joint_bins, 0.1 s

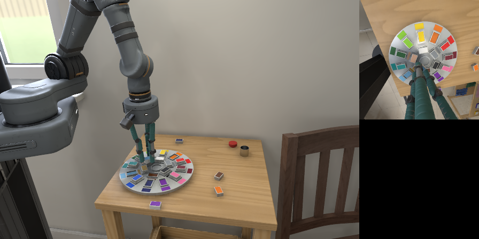R joints -52 92 29 134 -3 20 -143, 368 -50 64, 1 1 -100, 99 11 1, 23. Torso joints 761. Base. Camera 307 -753 500, 22 89 -41, 97 -26 -4

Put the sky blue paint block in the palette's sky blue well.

118 147 129 130 130 123 121 39 128 128 128 128
